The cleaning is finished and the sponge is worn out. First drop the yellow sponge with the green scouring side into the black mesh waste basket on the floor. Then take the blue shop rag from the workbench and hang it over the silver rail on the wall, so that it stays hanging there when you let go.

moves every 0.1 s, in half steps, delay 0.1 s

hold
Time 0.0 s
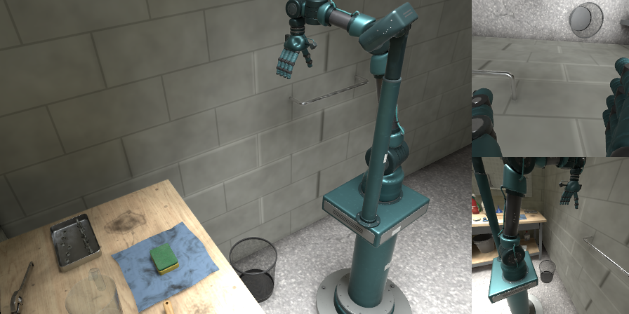C534 R553648628500600500417500444126t500424645i535574647m512574647r488574647l465574647

Ri500503499l500503499
Ri500511495l500511495
Ri500517491l500517491
Ri500520489l500520489
hold
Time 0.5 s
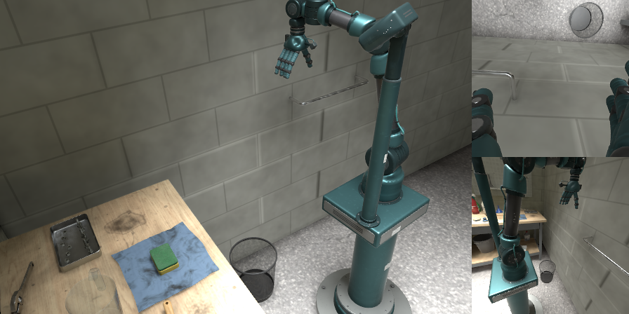C534 R553648628500600500417500444126t500424645i535585641m512574647r488574647l465585641

Ri500513491l500513491
Ri500507494l500507494
hold
Ri500504496l500504496
R496502495500498500500t500504500m500496500r500496500
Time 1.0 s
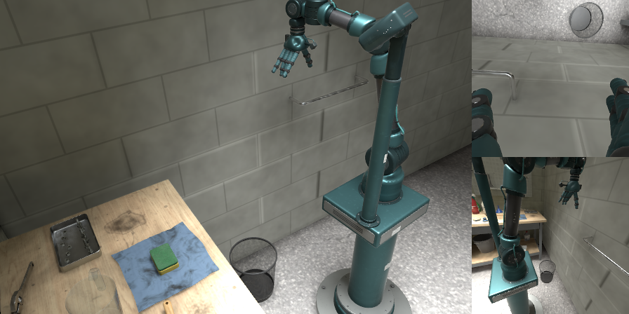C534 R553648628500600500417500444126t500424644i535599633m512574647r488574647l465599633

R487504487502496501500t500505500m500495500r500495500
R470508473503492502500
R454514457502488504500t500504500m500496500r500496500
R437522440504484505500t500504500m500496500r500496500
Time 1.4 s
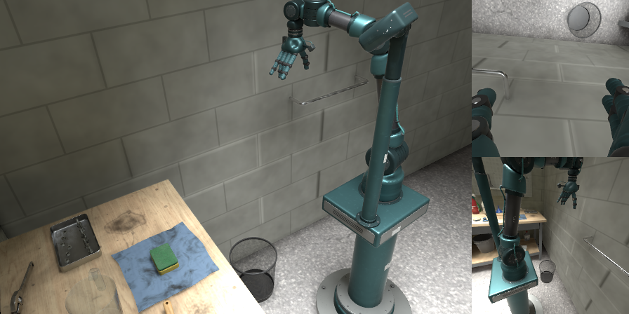C534 R549649625499600501420500440122t500429645i535599633m512569647r488569647l465599633

R419528423505480506500
R411530413504478508500t500503500
R408530411504476508500i500503497m500499500r500499500l500503497
R408528411503474509500t500507502i500501499m500494501r500494501l500501499
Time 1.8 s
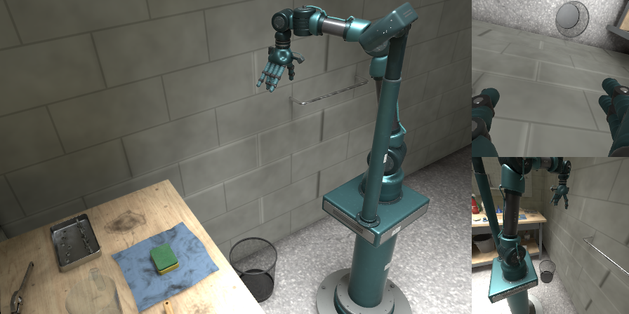C534 R532655609494600504429499429114t500432645i535599633m512565647r488565647l465599633

R407530413503474509500t500501499i500504496m500500499r500500499l500504496
R406532410502476511500t500503500i500504497m500498500r500498500l500504497
R406532410502476511500t500499499m500503499r500503499
R408530411500474510500t500498499
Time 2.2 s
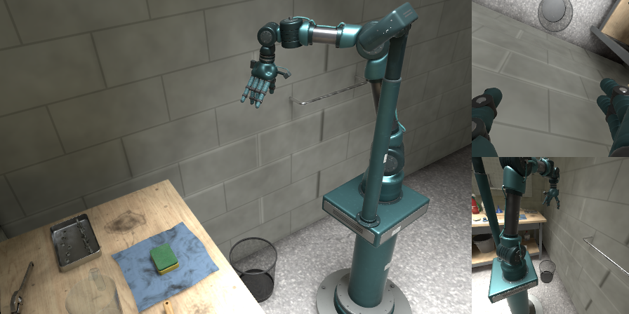C534 R513661590487599505443497418109t500435645i535599632m512563647r488563647l465599632

R408530411500474510500i500503497l500503497
R409530409500476510500
R409532407500476510500i500501499l500501499
R413532407500476510500
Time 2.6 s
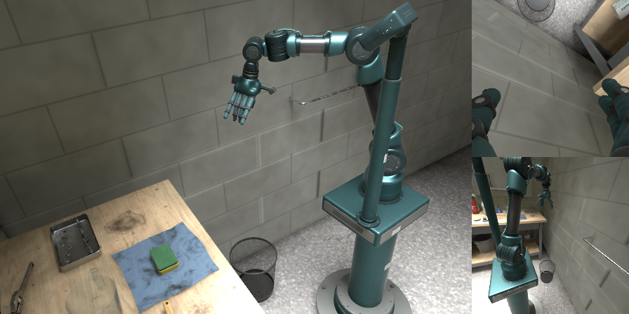C534 R493667571481598504459495409113t500433645i535602629m512564647r488564647l465602629

R416530407500476510500
R418530403500474510500
R420532400500474510500
R423532397501476513500
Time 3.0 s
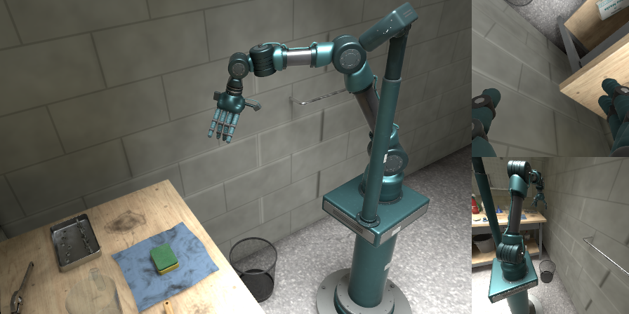C534 R476674551474597501476494403113t500434644i535603629m512564647r488564647l465603629

R428532396501476513500
R432532391500476510500
R437532390500476510500
R443530389500476510500
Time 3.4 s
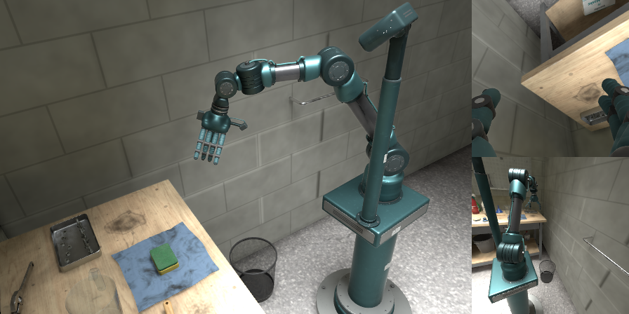C534 R461680529468595497493494400113t500433644i535602629m512564647r488564647l465602629

R452530385500476510500
R460530381499476512500
R469530375499474512500
R475530377498476511500
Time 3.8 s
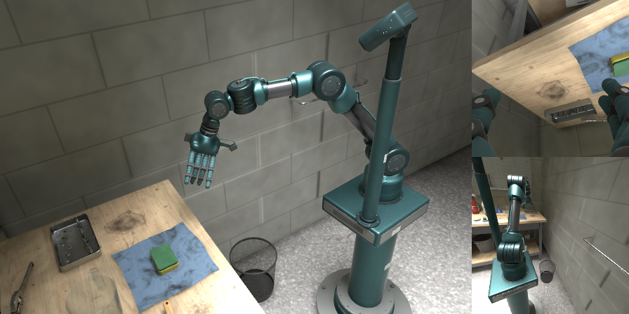C534 R451687504462592491511495401113t500433644i535602629m512564647r488564647l465602629

R477530373499476509500
R476532375500476510500
R473538376499476512500
R468548387499476512500
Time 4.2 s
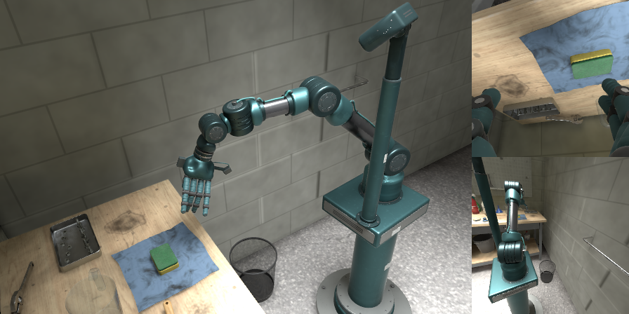C534 R446693478458589484529497404113t500433644i535602629m512564647r488564647l465602629

R464564393501476513500
R461566415502480511500
R463564434500484510500
R470550455500488507500
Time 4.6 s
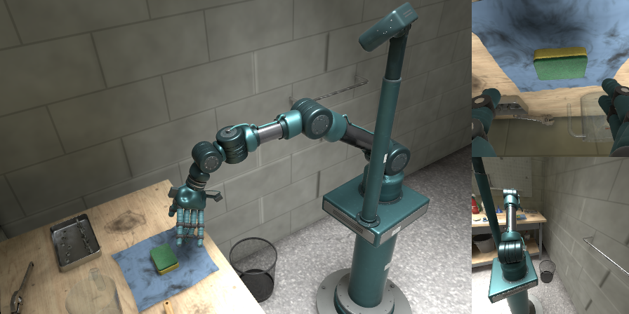C534 R438705458454586479543500410113t500433644i535602629m512564647r488564647l465602629

R480534472501492506500
R490516486
hold
R500500500
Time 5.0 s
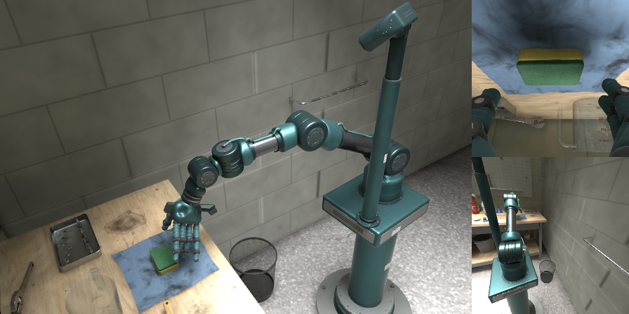C534 R434712452453585477547502412113t500433644i535602629m512564647r488564647l465602629

hold
R500500500500498500500
hold
R500500500500500500500
R498502499t500502500m500498500r500498500
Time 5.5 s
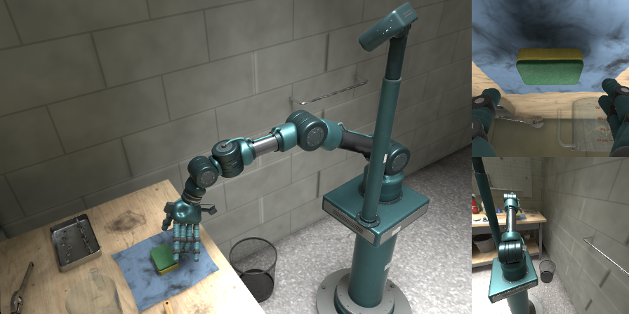C534 R435712452453585476548502412113t500433644i535602629m512564647r488564647l465602629

R494508498t500503500m500499500r500499500
R491518496t500504501i500498501m500496501r500496501l500498501
R482532490498500499500t500501500i500500499m500498500r500498500l500500499
R476546486t500502500i500501500m500499500r500499500l500501499
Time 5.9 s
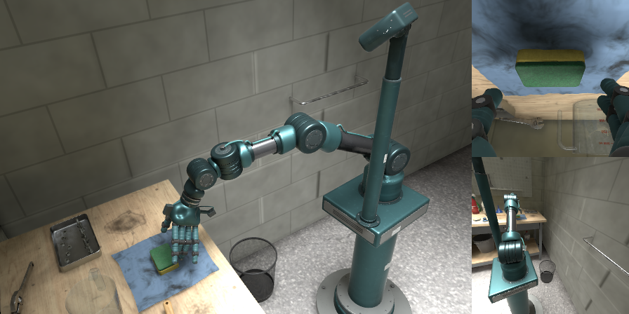C534 R433714451453585477548502412108t500436645i535601630m512562647r488562647l465601630

R471552485t500502500i500501500m500498500r500498500l500501500
R473548486497500501500t500500499i500501500m500499500r500499500l500501500
R478538490t500503500m500496500r500496500
R487522494t500506500m500493500r500493500
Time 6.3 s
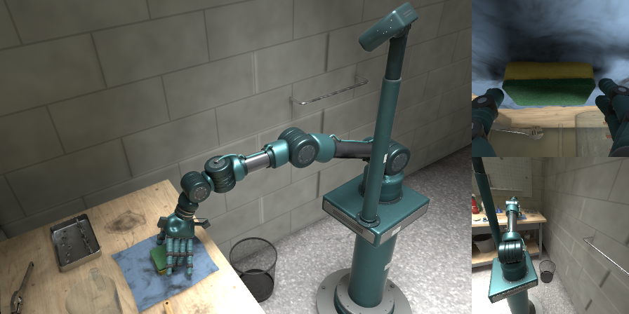C534 R428724449454585475548501412105t500437645i535603629m512561647r488561647l465603629

R495510497t500509500m500490500r500490500
Rt500510500m500488500r500488500
Rt500509500m500495500r500495500
Rt500508500m500495500r500495500
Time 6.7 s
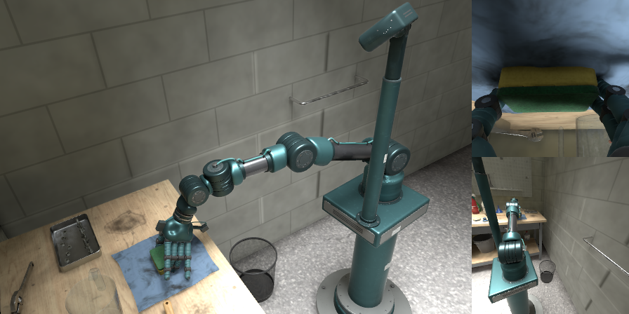C534 R426726448453585475548501412089t500444645i535603629m512551647r488550647l465603629

Rt500500501m500499500r500499500
Rt500501500i500499501m500495500r500495500l500499501
Rt500505501i500495504m500491500r500491500l500495504
Rt500509500i500492506m500490500r500490500l500492506
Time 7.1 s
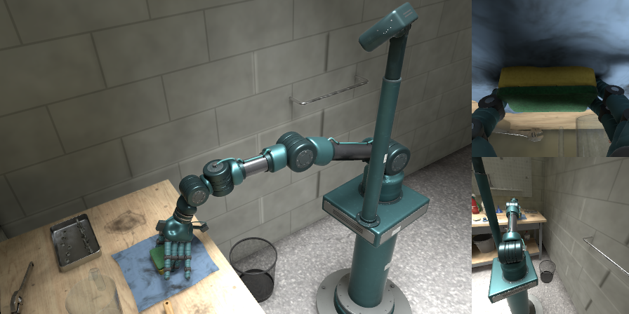C534 R426726448453585475548501412087t500444645i535602630m512550647r488549647l465602630

Rt500510500i500493506m500490500r500491500l500493506
Rt500510500i500494505m500491500r500492500l500494505
Rt500509500i500493505r500492500l500493505
hold
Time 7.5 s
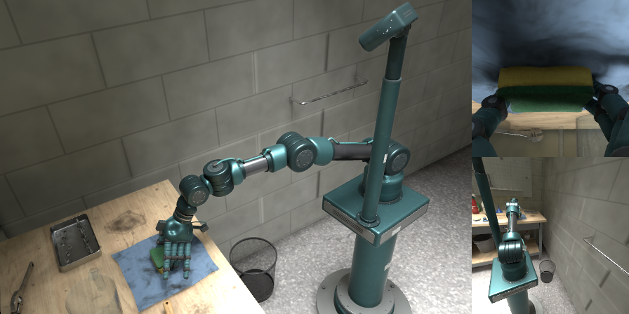C534 R426726448453585475548501412076t500448645i535595636m512543647r488543647l465595636

R502496501t500506500i500496502r500495500l500496502
R505490503t500504500i500497502m500496500l500497502
R513476509t500503500i500498501l500498501
R522458515500502500500i500500499r500497500l500500499
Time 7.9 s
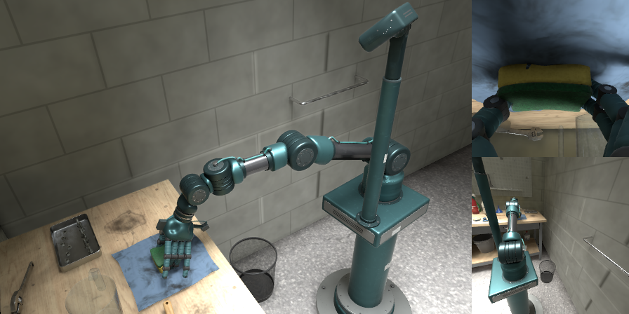C534 R427725448453585475548501412074t500449645i535589640m512542647r488541647l465589640

R528440524t500502500i500504497m500497500l500504497
R532434534503502499500i500507495l500507495
R532436539i500508495r500498500l500508495
R530442535503500502500t500502500i500506496l500506496
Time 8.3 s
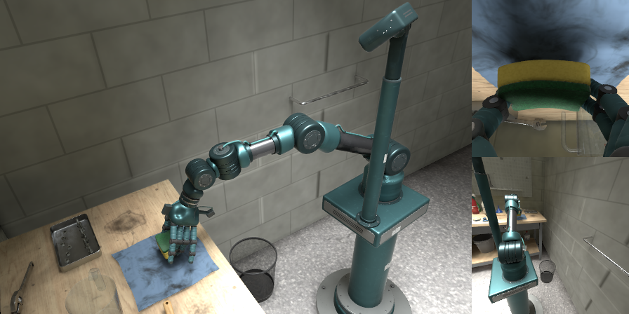C534 R433713454453585477547501412075t500448644i535592637m512542647r488541647l465592637

R521458529i500505496m500497500l500505496
R515472517i500504497l500504497
R506486509
R503494502501500498500i500503498l500503498
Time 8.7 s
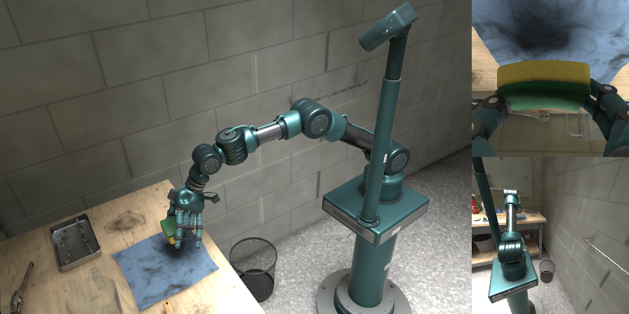C534 R437705459452585477547503412076t500448644i535598633m512543647r488541647l465598633

hold
Rm500498499
Ri500501499l500501499
R501500503
